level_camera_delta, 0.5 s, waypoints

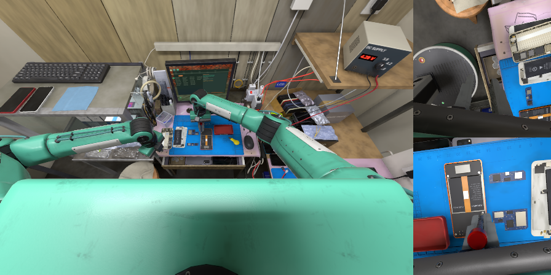R -31 699 458, 2 97 -26, -100 1 -7, 6. L -237 631 273, 0 100 0, 41 0 91, 26. Base. Head 0 60. Camera 766, 0 87 50, 100 0 0

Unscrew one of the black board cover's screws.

R498506496499368503494 L500500500 B500500500
